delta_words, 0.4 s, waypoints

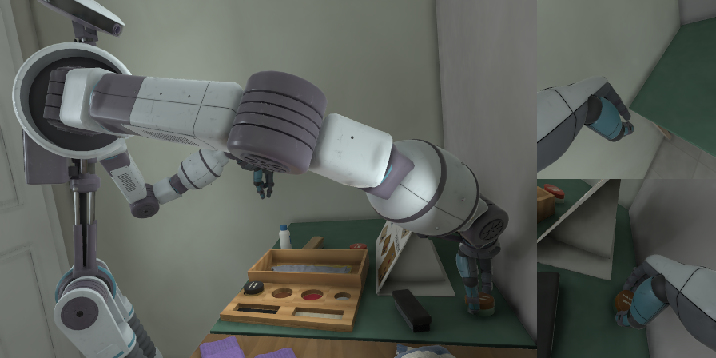R 415 440 769, 1 100 0, 59 -1 81, 50, tips 22 22 153, 30 92 155, 5 93 155. L -52 294 1547, 0 100 0, -76 0 -65, 0, tips 22 -44 153, 25 -72 155, 8 -54 93. Base. Camera 475, -2 15 99, 99 13 0

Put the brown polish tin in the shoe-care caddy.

R right 0 close 17t501521495i500488497m501493497 L right 0t500500501i500500500m500500500 B500500500
